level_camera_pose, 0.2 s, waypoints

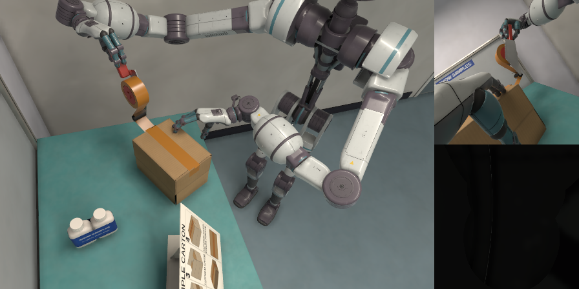R -269 733 900, 50 74 -45, 51 -68 -53, 16, tips 22 40 152, 31 76 155, 5 76 154. L 0 975 803, -56 81 -15, 78 58 22, 119, tips 21 14 152, 30 -128 153, 6 -130 154. Base. Camera 1137, 9 79 61, 99 -11 0
R433683475550574455551432447016t500500500i500500500m500500500 L500744451444581485578558522119t500500500i500500500m500500500 B500500500

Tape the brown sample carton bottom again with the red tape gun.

R433683475551573454551432447001t504528491i499480492m502487493 L500745451445582485579557522107i500511503m499505501
